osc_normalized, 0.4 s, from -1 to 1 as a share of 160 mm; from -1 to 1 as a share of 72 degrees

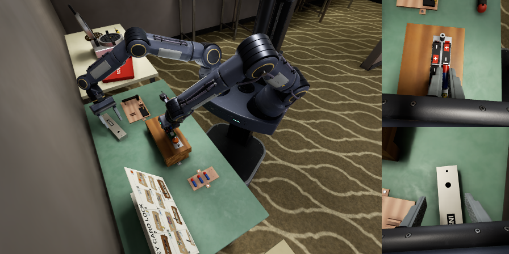R 528 -453 63, 8 52 -85, 99 -16 -1, 66. L 394 -185 110, -21 -46 -86, -91 41 0, 9. Base. Camera 805 262 783, -51 -40 -76, -60 80 -1

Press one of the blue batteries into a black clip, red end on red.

[0.019, -0.049, -0.027, -0.001, -0.004, 0.009, -0.20, 0.000, 0.000, 0.000, 0.000, 0.000, 0.000, 0.99, 0.000, 0.000, 0.000]
